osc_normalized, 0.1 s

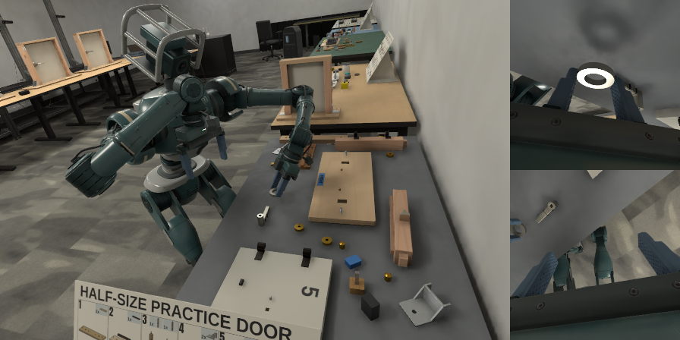R 382 -166 1015, 0 0 -100, 0 -100 0, 110. L 389 88 788, -28 -42 -86, 82 -57 0, 47. Base. Camera 1012 -588 1378, -64 60 -48, 73 66 -14

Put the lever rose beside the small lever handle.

[0.000, 0.000, 0.000, 0.000, 0.000, 0.000, -1.00, 0.004, 0.005, -0.040, 0.000, 0.000, 0.000, 0.33, 0.000, 0.000, 0.000]
